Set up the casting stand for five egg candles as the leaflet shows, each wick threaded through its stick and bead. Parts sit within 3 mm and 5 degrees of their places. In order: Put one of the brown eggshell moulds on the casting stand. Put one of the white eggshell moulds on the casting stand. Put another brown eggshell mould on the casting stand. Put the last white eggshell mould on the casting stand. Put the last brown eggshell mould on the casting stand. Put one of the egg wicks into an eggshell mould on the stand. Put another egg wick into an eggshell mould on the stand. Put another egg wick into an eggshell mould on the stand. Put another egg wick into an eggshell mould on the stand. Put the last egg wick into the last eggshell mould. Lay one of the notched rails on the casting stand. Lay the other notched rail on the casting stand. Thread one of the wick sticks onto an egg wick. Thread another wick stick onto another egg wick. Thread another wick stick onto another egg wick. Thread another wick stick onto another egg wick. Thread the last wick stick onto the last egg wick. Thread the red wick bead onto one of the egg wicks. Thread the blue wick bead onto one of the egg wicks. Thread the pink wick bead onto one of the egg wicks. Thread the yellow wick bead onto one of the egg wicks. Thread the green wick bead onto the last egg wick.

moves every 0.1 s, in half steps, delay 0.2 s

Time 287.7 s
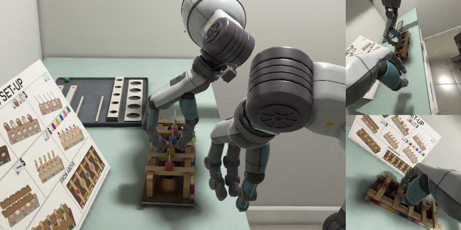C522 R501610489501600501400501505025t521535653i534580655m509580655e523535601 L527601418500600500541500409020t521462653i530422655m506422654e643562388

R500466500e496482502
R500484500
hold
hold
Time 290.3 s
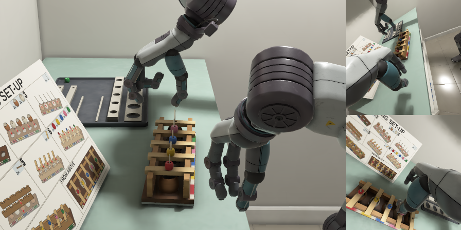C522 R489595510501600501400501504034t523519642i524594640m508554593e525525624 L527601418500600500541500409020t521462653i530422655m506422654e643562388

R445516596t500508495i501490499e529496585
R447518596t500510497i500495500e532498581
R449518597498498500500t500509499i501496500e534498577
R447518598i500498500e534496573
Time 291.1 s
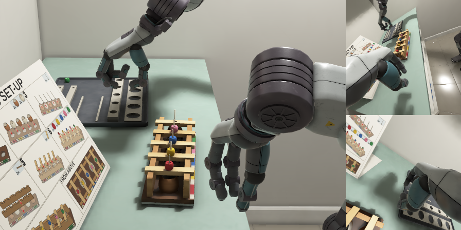C522 R466603553501600500400501503014t524533633i526581635m508554593e538524656 L527601418500600500541500409020t521462653i530422655m506422654e644562388

R447518598500498500500t500501500i500499500m500501500e531498547
R447518596t500501500e529496543
R447518596t500501500i500501500m500500501e527496537
R447518596t500501500i500501500e525498533
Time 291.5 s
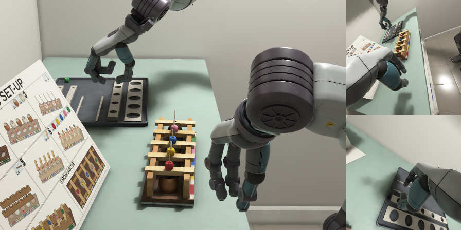C522 R454607574501600501400501502013t524534633i526580635m508555592e544523666 L527601418500600500541500409020t521462653i530422655m506422654e643562388

R447516596e523500529
R449520597e519500523
R447518596500498502500e517500519
R447518596e514502514
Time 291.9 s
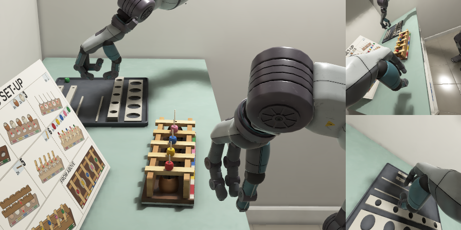C522 R443611595501600500400501502012t524535633i526581635m508554593e549523672 L527601418500600500541500409020t521462653i530422655m506422654e643562388

R449520597e510504510
R449520597498500502500e506504506
R447516596e502504500
R447518598e496508494
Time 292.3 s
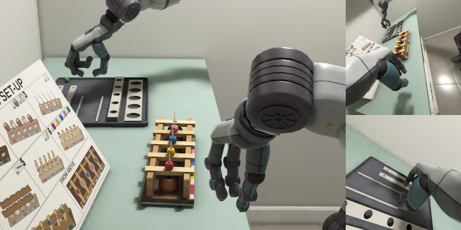C522 R431615616501600500400501500012t524535633i526581635m508554593e551523674 L527601418500600500541500409020t521462653i530422655m506422654e643562388

R449522597e492514488
R449522597e489518482
R447518594500498502500e483520475
R451518589
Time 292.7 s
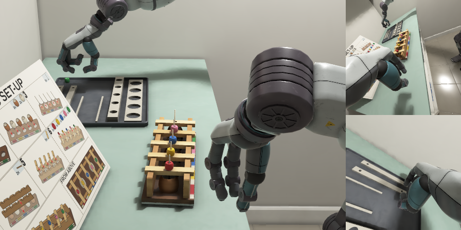C522 R420619638500600499400500500012t524535633i526581635m508554593e549526671 L527601418500600500541500409020t521462653i530422655m506422654e643562388

R458518581
R462512565
R471510549
R481510531
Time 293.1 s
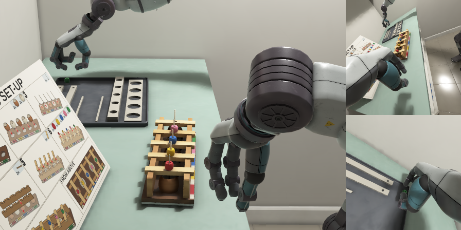C522 R410623655500600499400500499012t524535633i526581635m508554593e544532663 L527601418500600500541500409020t521462653i530422655m506422654e643562388

R489504520
R496504508
hold
R500500500
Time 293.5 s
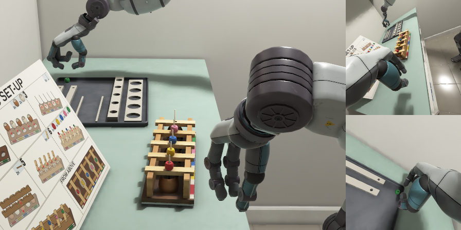C522 R407624661500600499400500500012t524535633i526581635m508554593e542535658 L527601418500600500541500409020t521462653i530422655m506422654e643562388

hold
hold
hold
R498506496
R496512490
